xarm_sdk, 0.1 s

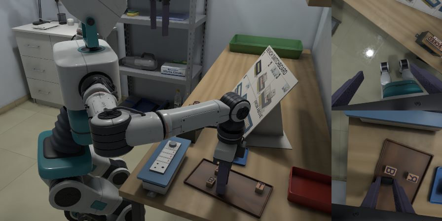R 328 -547 24, 0 0 -100, 72 70 0, 32. L 367 69 340, 0 0 -100, 0 -100 0, 128. Base. Camera -47 -1021 595, 33 81 -49, 93 -38 1
right.set_servo_cartesian([328.1, -547.5, 24.2, -180.0, -0.2, 134.2])
right.set_gripper_position(212)
left.set_servo_cartesian([366.9, 69.0, 339.5, 179.9, 0.0, 0.1])
left.set_gripper_position(850)
base.move(0.0, 0.0, 0.0)

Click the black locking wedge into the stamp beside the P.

right.set_servo_cartesian([328.6, -547.3, 23.9, -180.1, 0.0, 134.2])
right.set_gripper_position(105)
left.set_servo_cartesian([366.9, 69.1, 339.5, 179.9, 0.0, 0.1])
